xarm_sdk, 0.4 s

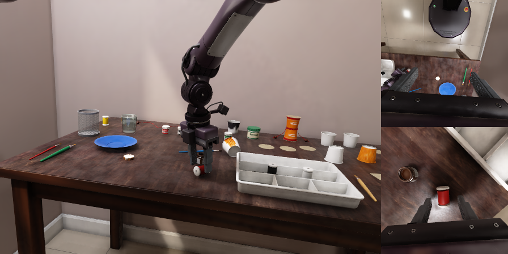R 515 -309 35, 12 -11 -99, -68 -74 0, 54. L 303 -38 431, 0 0 -100, 0 100 0, 110. Camera -201 -389 317, 96 16 -24, 18 -98 7
right.set_servo_cartesian([514.9, -308.9, 34.8, -179.9, -9.5, -42.5])
right.set_gripper_position(420)
left.set_servo_cartesian([302.6, -38.0, 431.0, 179.9, -0.1, 180.0])
left.set_gripper_position(850)

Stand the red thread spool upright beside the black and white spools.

right.set_servo_cartesian([508.9, -303.7, 38.3, -180.2, -26.7, -42.4])
left.set_servo_cartesian([302.7, -38.2, 430.9, 179.9, -0.1, 180.0])
